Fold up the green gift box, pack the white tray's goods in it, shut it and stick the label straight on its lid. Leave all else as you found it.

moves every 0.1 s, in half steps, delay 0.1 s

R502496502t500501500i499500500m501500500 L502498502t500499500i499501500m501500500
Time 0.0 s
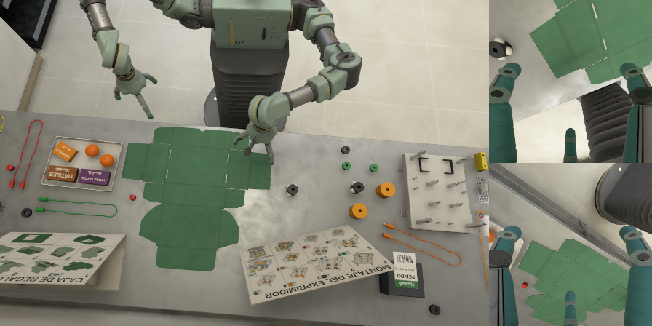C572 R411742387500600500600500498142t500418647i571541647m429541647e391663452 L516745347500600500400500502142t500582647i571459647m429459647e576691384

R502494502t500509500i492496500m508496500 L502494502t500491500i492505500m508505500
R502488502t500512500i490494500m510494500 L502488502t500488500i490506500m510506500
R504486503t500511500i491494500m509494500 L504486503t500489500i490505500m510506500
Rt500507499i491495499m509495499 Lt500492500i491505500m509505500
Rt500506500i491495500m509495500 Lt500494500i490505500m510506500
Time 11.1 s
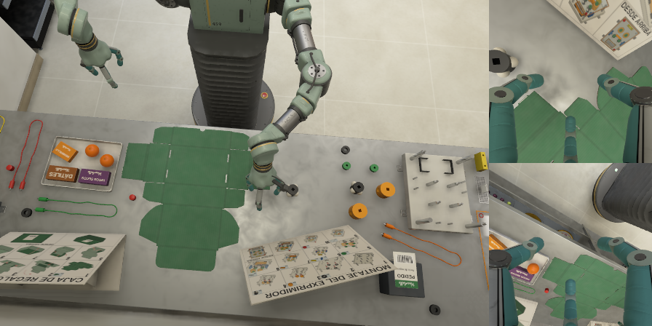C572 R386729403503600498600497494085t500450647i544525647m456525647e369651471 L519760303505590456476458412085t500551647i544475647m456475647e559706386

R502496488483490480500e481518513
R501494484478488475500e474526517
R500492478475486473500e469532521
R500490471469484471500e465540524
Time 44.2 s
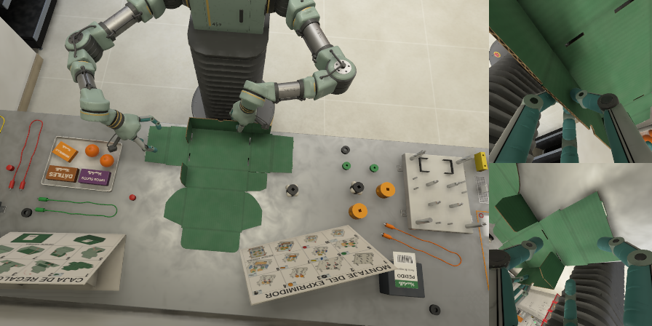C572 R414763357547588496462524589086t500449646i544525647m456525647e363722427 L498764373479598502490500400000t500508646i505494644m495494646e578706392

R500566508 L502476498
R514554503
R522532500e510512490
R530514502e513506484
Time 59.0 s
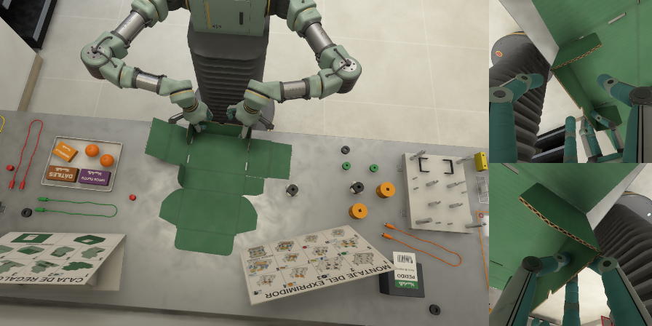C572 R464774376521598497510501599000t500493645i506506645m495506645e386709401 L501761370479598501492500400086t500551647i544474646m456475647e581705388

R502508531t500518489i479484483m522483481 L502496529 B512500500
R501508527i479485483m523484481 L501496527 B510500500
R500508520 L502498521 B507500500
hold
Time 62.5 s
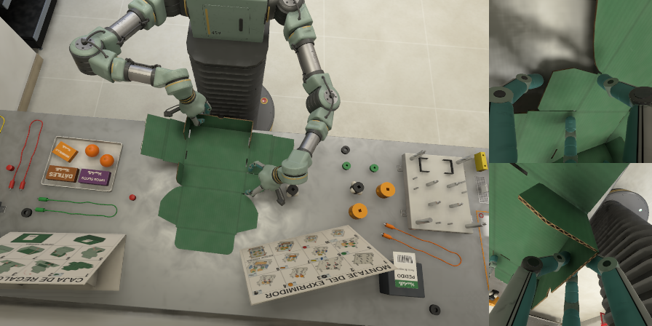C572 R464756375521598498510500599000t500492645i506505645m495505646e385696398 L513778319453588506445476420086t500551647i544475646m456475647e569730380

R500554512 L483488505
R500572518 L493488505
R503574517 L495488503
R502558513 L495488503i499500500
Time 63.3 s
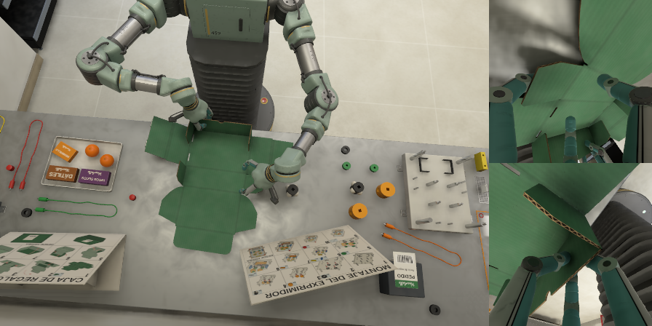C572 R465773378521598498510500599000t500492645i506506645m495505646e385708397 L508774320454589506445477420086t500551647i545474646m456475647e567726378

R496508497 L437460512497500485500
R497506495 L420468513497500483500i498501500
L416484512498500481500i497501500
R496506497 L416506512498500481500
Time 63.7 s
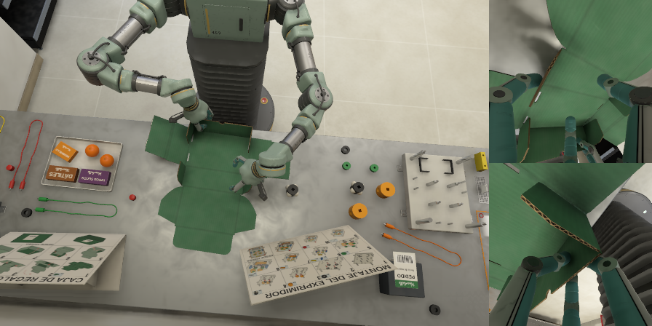C572 R465774377521598498510500599000t500493645i506506645m495506646e385708397 L496768321463593505443481420086t500551647i545474646m456475647e557721376

L422524511498500481500
L435538510499500485500
L447544508i496501501
L464544507499500496500
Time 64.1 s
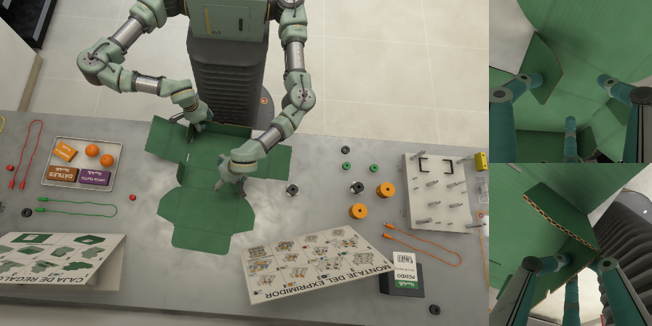C572 R465774377521598498510500599000t500493645i506506645m495506646e385708397 L483773323473596504441487420086t500551647i545474647m456475647e543722375

L476538506
L489524504i498501500
L495502503e492496500
L497460504i500501500
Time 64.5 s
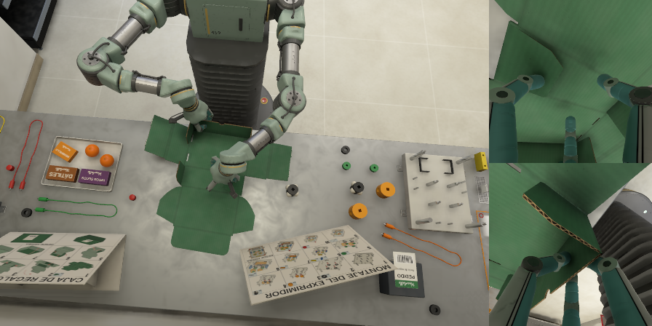C572 R465773377521598498510500599000t500493645i506506645m495506646e385708397 L479778323475597503441487421084t500551647i542475647m456475647e540724375

L498414502
L502384502
L501388504i501500500
L501426504
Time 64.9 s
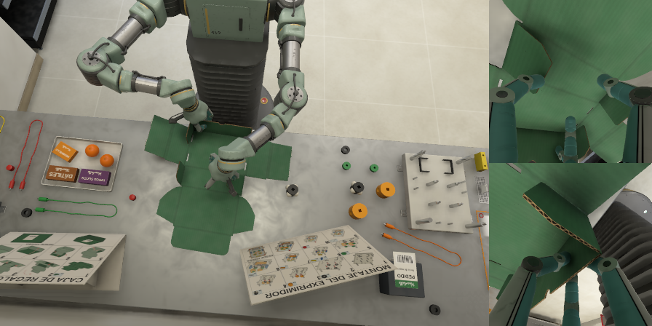C572 R465773377521598498510500599000t500493645i506506645m495506646e385708397 L479764324475597503441487421084t500551647i542475647m456475647e540713374

Li502499500
hold
hold
hold
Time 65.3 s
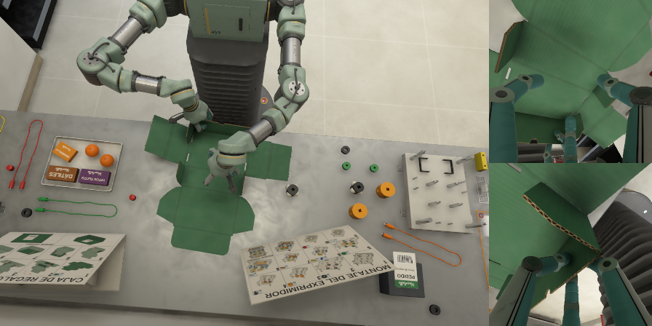C572 R465774377521598498510500599000t500493645i506506645m495506646e385708397 L479758324474597503441487421085t500551647i544475647m456475647e540711374

hold
hold
L509496504
L546496513501500504500
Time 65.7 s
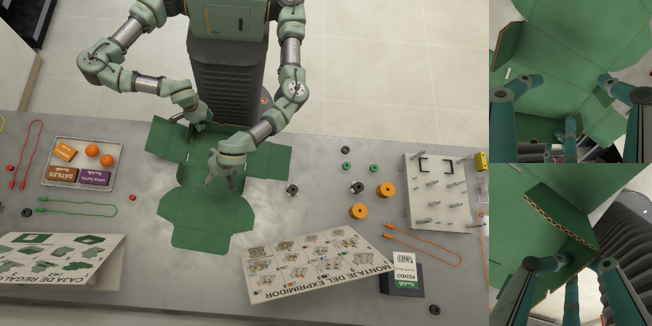C572 R465774377521598498510500599000t500493645i506506645m495506646e385708397 L479758324474597503441487421085t500551647i544474647m456475647e540711374

L589494524502500511500
L622494532501502515500e643518518
L632492536503502515500e643516528
R500502502 L630492536503502515500e633516536
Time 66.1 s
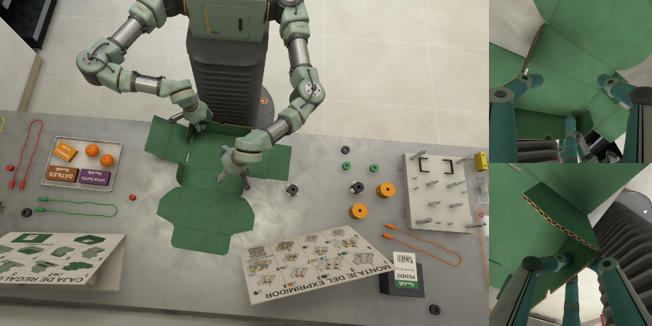C572 R464774377521598498510500599000t500493645i506506645m495506646e385708397 L495757327469595504441484421085t500551647i544474647m456475647e564714377

R499498504 L626492535503502515500
R499490506 L626494535503504515500
R498480508 L626494535503504515500
R499466504 L623500536502502513500
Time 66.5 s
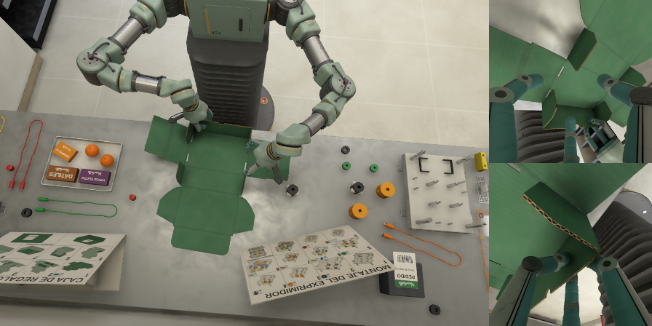C572 R464773377521598498510500599000t500492645i506506645m495505646e385707397 L518756333460591506442479421085t500551647i544474647m456475647e587717386

R500456500 L617510537502502511500
R501450496 L605536537
R499450494 L587560533501502504500
R499456494 L555576523
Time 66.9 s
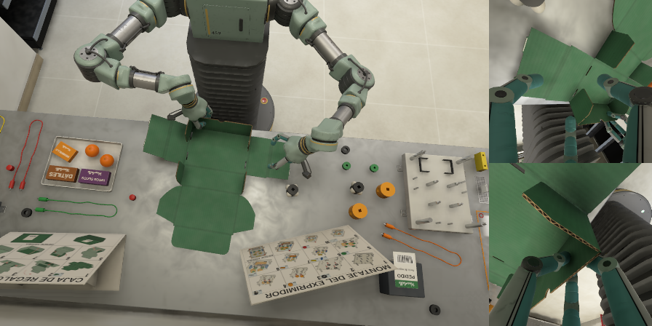C572 R465765377521598498510500599000t500492645i506506645m495505646e385702398 L539760340454589507442476422085t500551647i544474647m456475647e602723397

R496466497 L524576513
R498478500 L499564506e497530504
L487550506
L476528508
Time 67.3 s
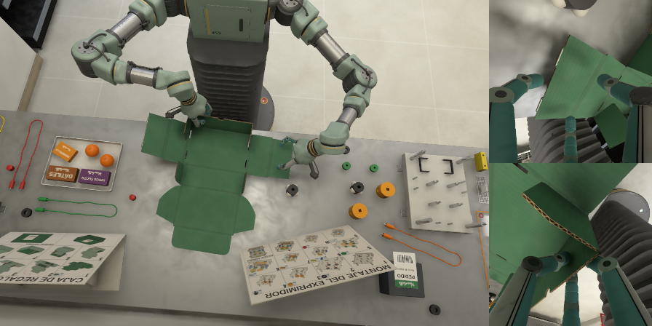C572 R464760376521598498510500599000t500492645i506506645m495505646e385698398 L544773342453588508442476422085t500551647i544474647m456475647e604729400

L470512508
L466500508
R497502504 L468496506
R499518506 L476490506
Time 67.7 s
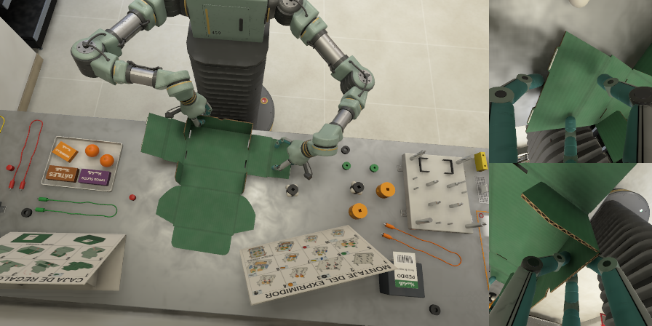C572 R464760376521598498510500599000t500492645i506506645m495505646e385699398 L539776343454588508442476422085t500551647i544474647m456475647e602731398

R498540510 L485482505
R500554512 L491476504
R500556512 L491474504
R500544510 L491476502
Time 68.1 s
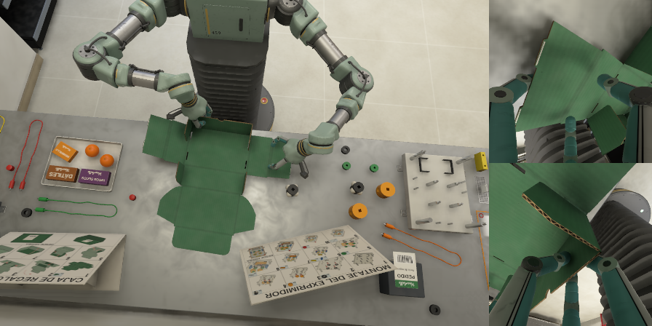C572 R464768377521598498510500599000t500492645i506506645m495505646e385705397 L536774343454588507442476422086t500551647i545474647m456475647e601729398

R499530506 L491474504i499501500
R499518504 L485462505
R498512502 L476446506500500498500i498501500
R498508500 L460430508501500496500
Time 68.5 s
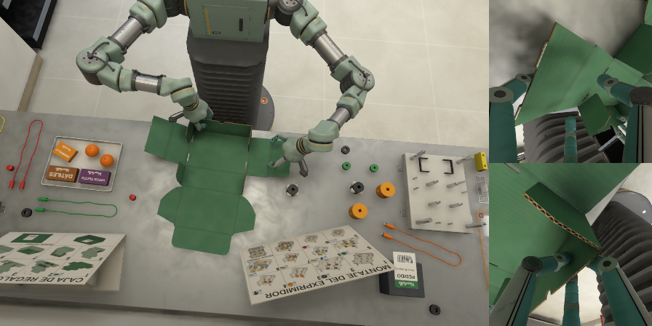C572 R465773378521598498510500599000t500492645i506506645m495505646e385708397 L534768343454588507442476422086t500551647i545474647m456475647e601726396

R496506497 L445418510499500494500
R497506495 L430418513499500494500i498501499
R495506495 L420424513498500491500
L411436515498500491500
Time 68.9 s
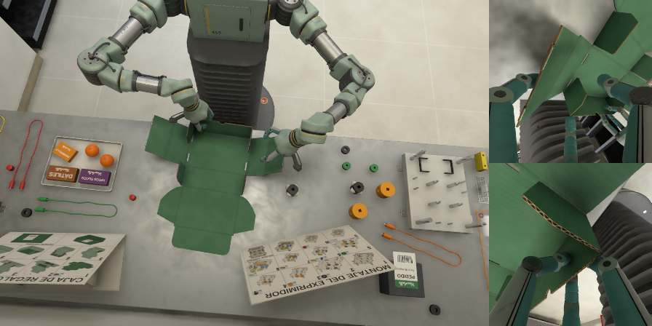C572 R465774377521598498510500599000t500493645i506506645m495506646e385709397 L524755345457590507442478422086t500551647i545474647m456475647e594717391

L405444516498500491500i498501500
L401460517500500492500
L399472517500500492500
L401486517500500492500i497501500
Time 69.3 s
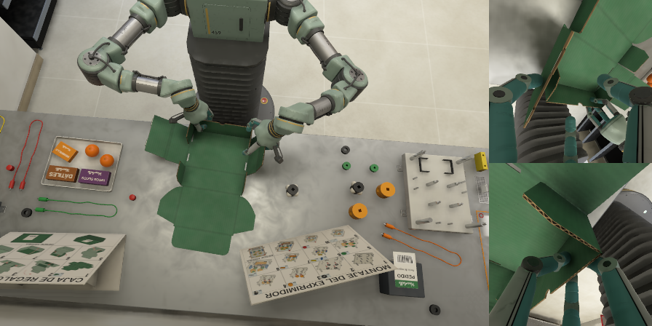C572 R465774377521598498510500599000t500493645i506506645m495506646e385709397 L507746348462592506440480422086t500551647i545474646m456475647e582710384

L413486516498500491500e430472472
L451462509e454460485
L489436502e482452498
L510442500e497464504
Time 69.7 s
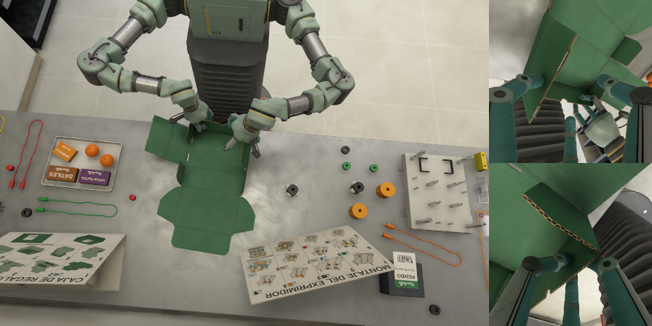C572 R465773377521598498510500599000t500493645i506506645m495506646e385709397 L494741350466594505439483422085t500551647i544474646m456475647e573703381

Le500484502
Li501500500
hold
hold
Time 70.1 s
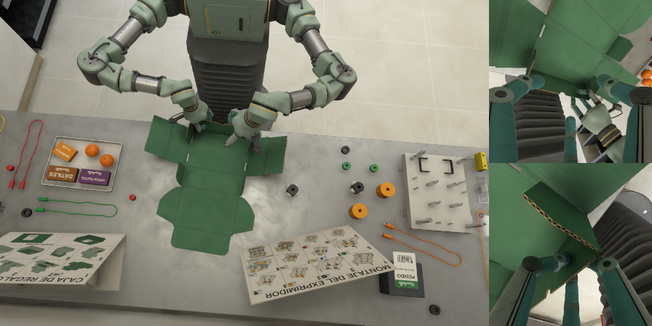C572 R465774377521598498510500599000t500493645i506506645m495506646e385709397 L496736350466594505439482422084t500551647i543475646m456475647e574700381

R497500504t500519488i478484481m524483479 L501508484499500496500i499500500m501500500
R498496508t500515491i482488486m519487485 L504516468500500490500t500495500i493504500m506504500
R498494508t500505497i494496496m507495496 L507524456499500485500t500497500i497502500m503502500
R498492508t500499500i500501500m499500500 L509522455497500485500t500495500i496503500m504502500
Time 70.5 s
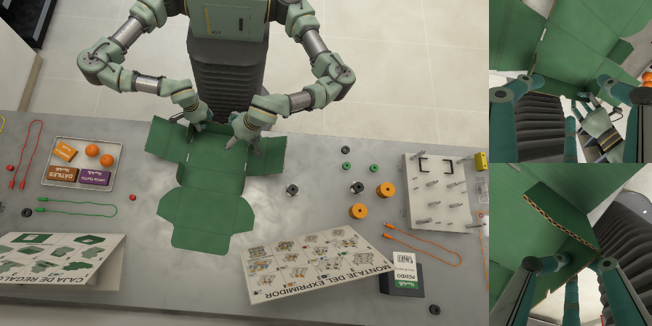C572 R465773378521598498510500599000t500492645i506506645m495506646e385708397 L496738346469595505439485422078t500548647i540477646m459476647e570700380

R499490506t500498500i501501500m498501500 L509522455497500485500t500498500
Rt500498500i502501500m497501500 L509522455497500485500t500492499i490505499m510506499
Rt500497499i503501499m497501499 L509524455497500485500t500497500i497501500m503502500
R502490502t500487500i512505500m487506499 L509524455497500485500t500495500i496502500m504502500
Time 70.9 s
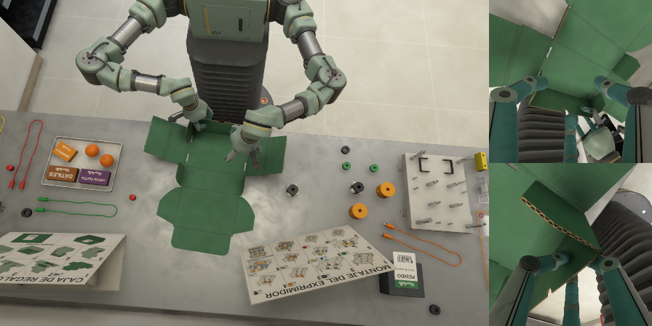C572 R464772378521598498510500599006t500489646i508508645m492508646e385707397 L498743337479598504437489423066t500542647i534480646m465480646e563701378

R502456498500500502500t500479501i520509501m479510500 L509524455497500485500i498502500m503502500
R506422489499502504500t500476501i524512502m475512501 L509524455497500485500t500492498i490506498m510506498
R517422456500504512500t500474501i525513501m474513501 L509524455496500487500t500497500i498501500m502501500
R529450424502506523500t500495501i503501501m496501501 L511522455496500487500t500496500i497502500m504502500
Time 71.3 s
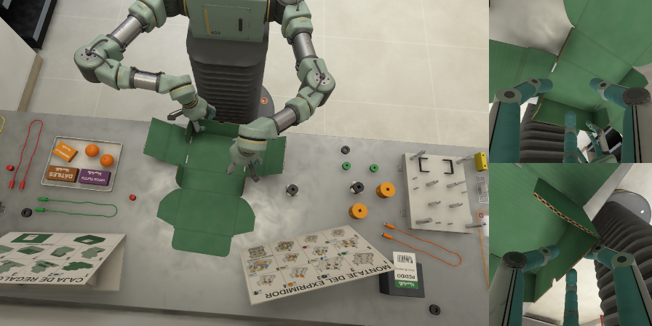C572 R465764376519598498511500599053t500465647i529518647m470518647e388699396 L500748328488599503437494423052t500536646i529484645m471483646e554702376

R539480404504508529500t500512500i489493500m510494500 L511522453497500485500t500489498i489506497m512507497
R539496404504508529500t500513500i489493500m511494500 L511524455497500485500t500496500i497501501m503502501
R528504432502506519500t500503499i498498499m504497499 L507520463496500487500i500500501m500500501
R512506468500504510500t500507498i492495497m508495497 L505514474496500491500t500497500i497502500m504502500
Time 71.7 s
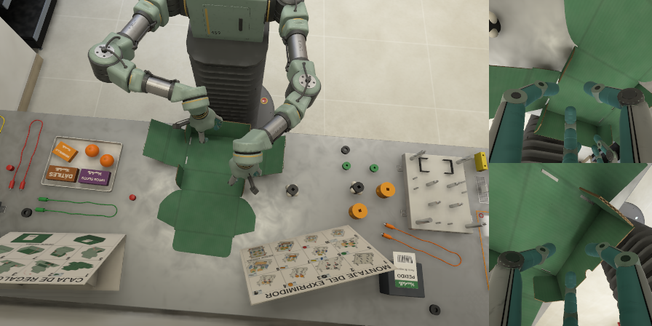C572 R471761360502600501515499599044t500470647i526515647m473516647e407693389 L502753318496600502436499423040t500530646i523486645m476487646e543704375

R501508494t500502500i499499500m502499500 L502504488t500500501i502499501m498499501
R497510504t500499500i502501500m498501500 L500500498498500498500
R499512504m496502501
R500512502t500496500i504503500m496502500
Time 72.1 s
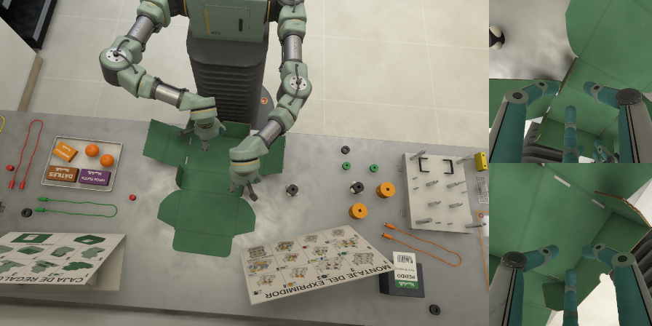C572 R471762357500600500516500599042t500471647i525514646m475515646e409695388 L502754315500600500436500423043t500530647i525485646m475486647e540705375

R500512500t500496500i504502500m496502500
R500510500t500496500i504502500m496502500
R500510502t500496500i504502500m496502500
R501510504t500496500i504502500m496502500
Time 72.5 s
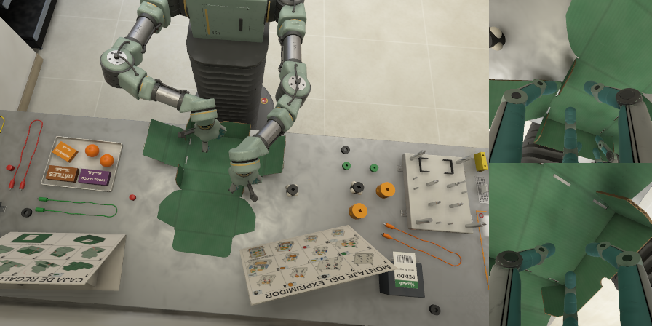C572 R471765357500600500516500599053t500466646i530517646m470517646e408696387 L502754315500600500436500423044t500530647i526485647m474485647e540705375

R501510504t500495500i504503500m496503500
R502510502
R500510502t500496500i504503500m496503500
R500512502t500496500i504502500m496502500
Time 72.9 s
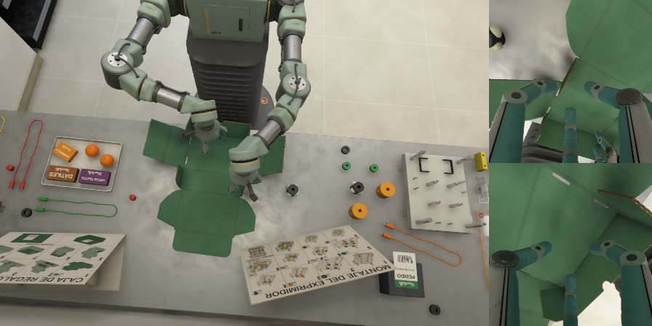C572 R471767357500600500516500599063t500460647i534520646m466520646e409698387 L502754315500600500436500423044t500530647i526485647m474485647e540705375

R500512502t500495500i505502500m495502500
R500510502i504502500 L499502504
R500510502t500495500i504503500m496503500 L499528504
R500510502i503502500m497502500 L501554506
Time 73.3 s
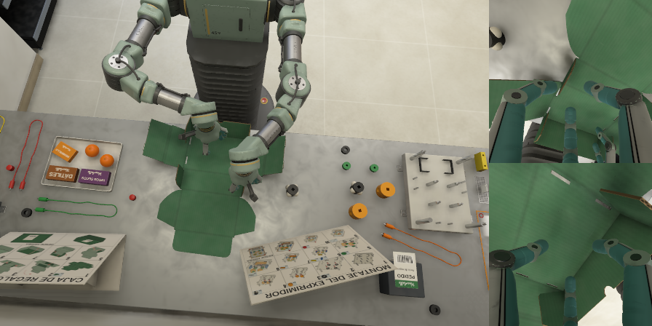C572 R471770357500600500517500599073t500455647i539522646m461522646e408700387 L502755315500600500436500423044t500530647i526485647m474485647e540706375

L501548506
L501524504
hold
hold
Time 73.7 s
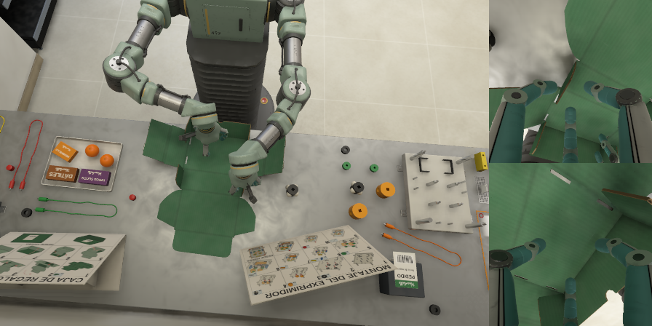C572 R471771357500600500516500599079t500452646i541524646m459524646e408701387 L502762315500600500436500423044t500530647i526485647m474485647e541710374

hold
hold
hold
L503496507
hold
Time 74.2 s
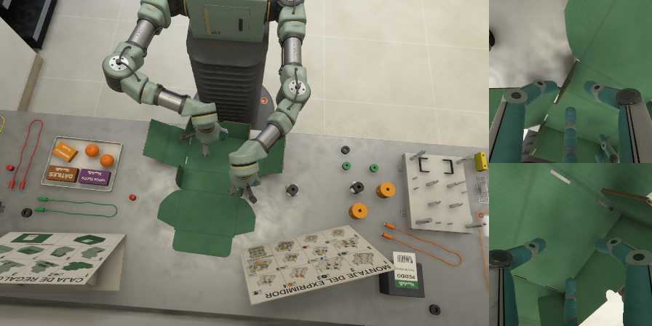C572 R471771357500600500516500599079t500452646i541524646m459524646e408701387 L502762315500600500436500423044t500530647i526485647m474485647e541710374

hold
hold
hold
R502502502t500497500i503502500m497502500 L501524504t500494500i496503500m505503500
R502508502t500496500i504502500m496502500 L501550504
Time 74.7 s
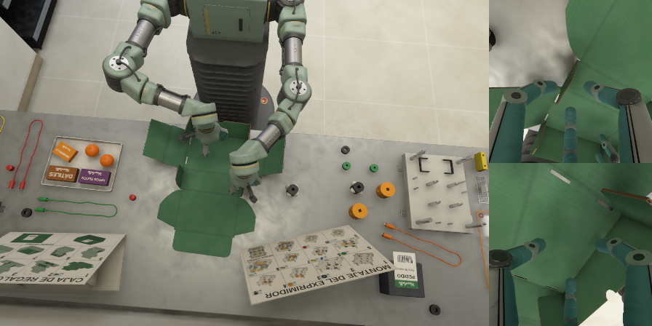C572 R471771357500600500516500599079t500452646i541524646m459524646e408701387 L502762316500600500436500423044t500530647i526485647m474485647e542710374

R500512502t500495500i505503500m495503500 L501556506t500494500i495503500m505503500
R500512502 L499536504t500494500i495502500m505503500
R500510502t500495500i504502500m496502500 L499514504498500500500t500494500i495502500m505503500
R499510504m497502500 Lt500494500i495503500m505503500
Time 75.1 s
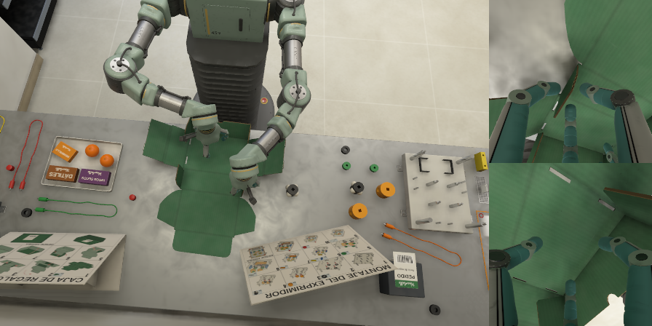C572 R471774357500600500516500599090t500447647i546527646m454526646e408703386 L502771316500600500436500423029t500522647i520488647m480489647e542716374

R499510504t500495500i505503500m495503500 L499498506t500494500i495503500m506503500
R499510504t500497500i503502500m497502500 Lt500494500i495503500m506503500
R500510502t500495500i505503500m495503500 L499498504t500494500i495503500m506503500
R500510502t500497500i503501500m497501500 Lt500494500i495503500m506503500
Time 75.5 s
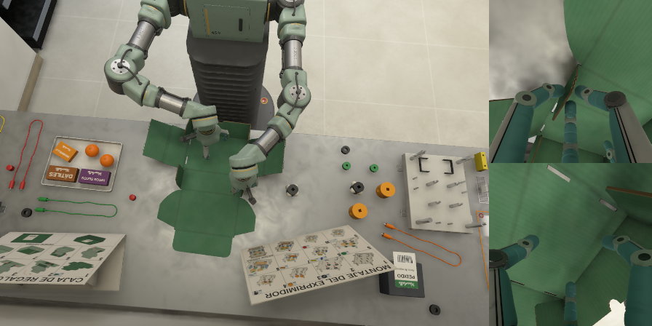C572 R471776357500600500516500599100t500442647i550529646m450529646e408704386 L502772316500600500436500423015t500514647i514492647m487492647e543716374

R502510502t500495500i505503500m495503500 Lt500494500i495503500m506503500
R502510502t500498500i502501500m498501500 L499496504t500494499i495503499m506504499
R502512502t500495500i505503500m495503500 Li498501499
R500514502t500496500 L499496506t500492495i488507493m512507492
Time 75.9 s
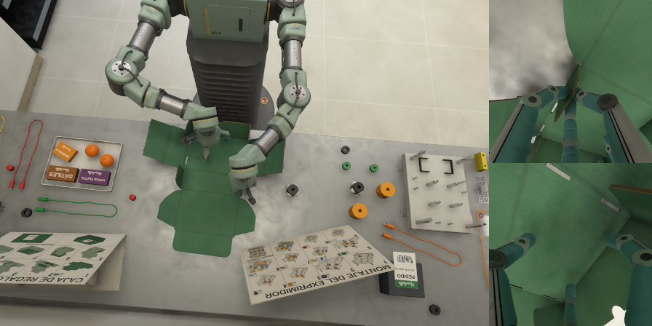C572 R471778357500600500517500599110t500437647i554531647m446531647e409706386 L502772316500600500436500423003t500508647i511494647m492496648e542716374

R500522502 Lt500484490i478513484m521512483
R500530502 L499496504t500478485i472517477m528516476
R499536504 L499498504t500479486i473516478m526515477
R500536502 L499496506m526515477e492494500
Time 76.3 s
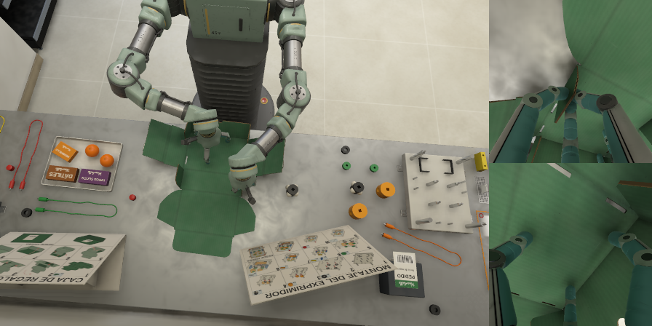C572 R471783357500600500517500599117t500434647i558533647m442533647e409710386 L502772316500600500436500423000t500506645i509495646m494497646e542716374

R499528504 L502488521492500500500
L506480534483500503500
L507478548479500504500
L509482559475498505500
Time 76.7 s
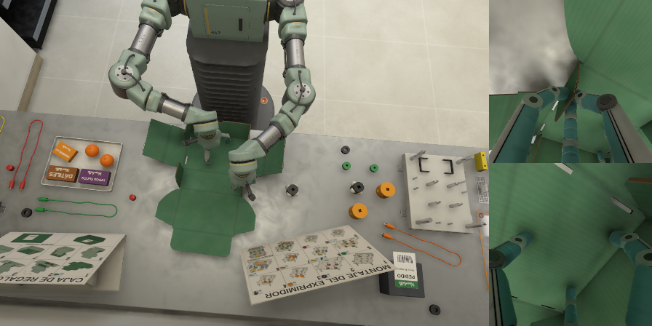C572 R471784357500600500516500599118t500433646i559534646m443534646e409710386 L502770319499600493436494423000t500506645i509495646m494497646e553714375

Rt500499500i498499502 L507488567475496505500
Rm498498501 L506496573474492507500i472514479
Rm497497501 L500506571478484510500
Ri497498502 L495516566483472513500
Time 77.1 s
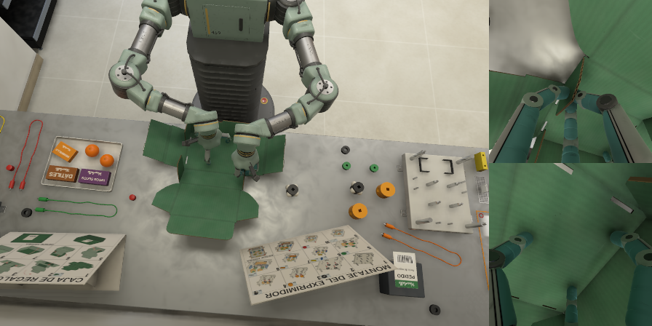C572 R472784357500600500516500599118t500434646i559534646m443535646e409710386 L504768330496597475440478423000t500506645i510497646m495498646e569714378

Rm497496502 L489522557489464514500
Ri497498502 L485528546495460515500i472514478
Rt500499500 L485528536499462514500m526515478
Ri496498502m496496501 L486528528502466513500
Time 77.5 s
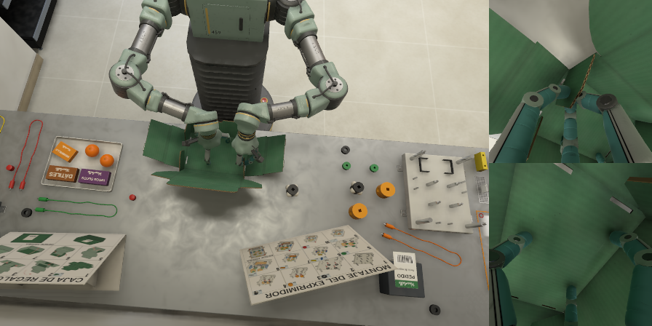C572 R472784357501600501516499599118t500433646i559534646m443534647e409711386 L502771339494594466460466415000t500506645i511498646m495497645e572715379

L490524520502474509500i471512479
Rm496496500
Rt500499501 L497510506504494503500
Ri496498501
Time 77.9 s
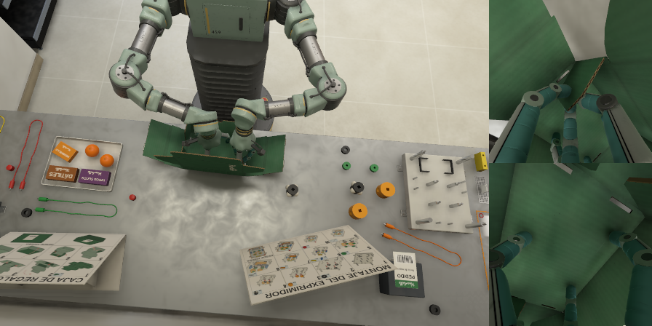C572 R472784357500600501515499599118t500433646i559533647m443534647e409711386 L501774342495593465474464410000t500506645i511499645m495497645e572715379

Rm495496500
hold
L498512502t500483489i474509483m522513482
L496524501504498501500t500485491i477507486m519511485
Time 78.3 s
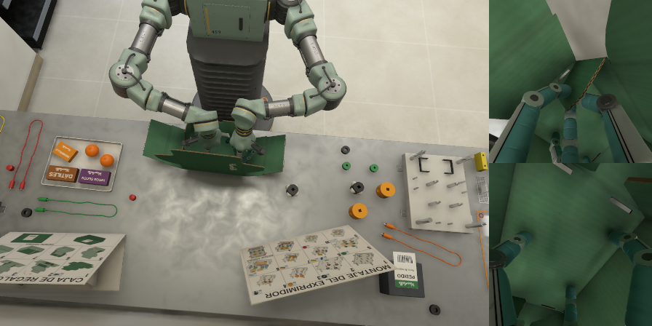C572 R472784357500600500515500599118t500433647i559533646m443534647e409711386 L501774342495593465474465410000t500506645i511499645m495497645e572716379

Rt500500499 L496538499504496501500t500487492i479506488m517510487
Rm495497500 L496546497504494501500t500488493i481506489m516509488
Rt500501500i496499502 L500546492502494498500t500489494i482506491m515509490
L502548488504494499500t500489494i483505492m514508490
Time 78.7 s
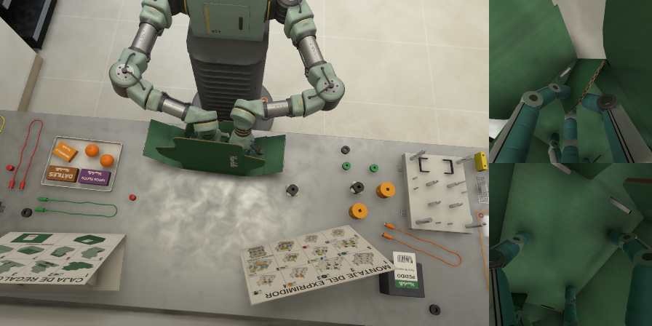C572 R471784357500600501516499599118t500432646i558533646m442533647e409711386 L500777342495593465477464409000t500507645i510500644m494498645e570718379

R500528500 L505544483t500489494i484504494m514507491
L508534479i485504494
R500522502t500502500i497500501 L512532478504500499500i486504494m514506491
R500508500m497498500 L514538478506500499500t500490495m514507492
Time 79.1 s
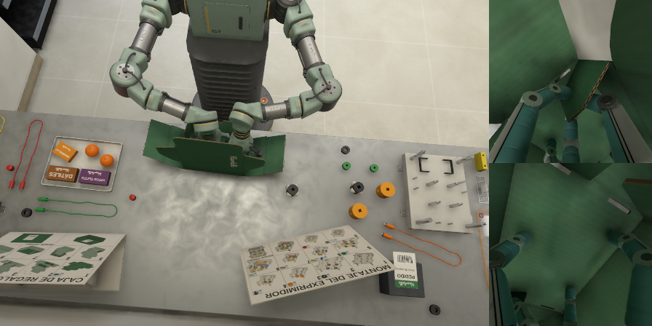C572 R471784357500600501516499599118t500432647i557532647m441533647e410711385 L499779341495594465478465409000t500506645i509498643m494497646e569719379

R496482499498504500500 L514542478511500498500
R490446498496508499500t500502501i498501501m498499500 L511536484515498497500i487507495m513507492
R484404501496512499500t500500501i500501500m501501500e481424513 L507528493519498496500
R479378504498514500500t500499500i502501499m503502500e480406519 L504520501519500496500
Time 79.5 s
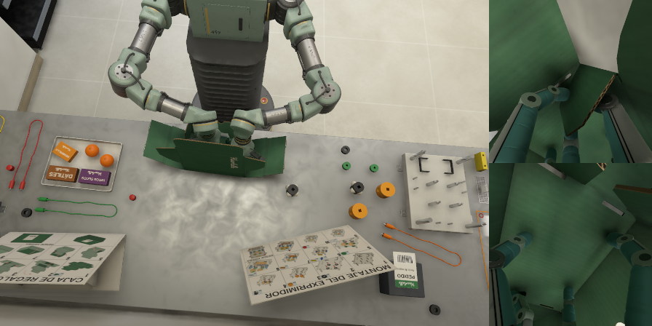C572 R470779357500600501518499598116t500434647i555533648m439531647e407704387 L500783338496596472478471407000t500507646i508496644m494498646e568720378

R475374505500516500500t500500499i502500499m502502500 L504518501517500497500t500490495
R473382503500518498500t500505500i497497500m507499501
R469404504501524496500t500502500i499499500m503500500
R464438509504532493500t500503500i497498500m504498500
